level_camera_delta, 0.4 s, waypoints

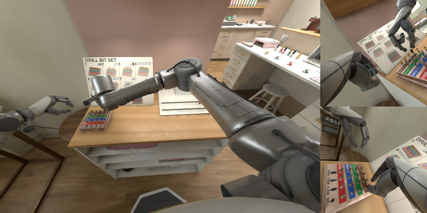R -331 445 435, -5 100 5, -75 -7 66, 4, tips 16 36 134, 17 65 136, 7 47 80, -11 43 71. L -516 437 423, 21 82 53, -30 57 -76, 15, tips 16 -35 134, 24 -66 136, 6 -66 135, -11 -67 131. Base. Head -14 45. Camera 513, 0 71 70, 100 0 0

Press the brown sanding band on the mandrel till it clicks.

R490496508500500500499t500500500i500501500m500500500r500500500 L500500500500500500499t500501501i500500500m500500501r500499500 B500500500 E501500
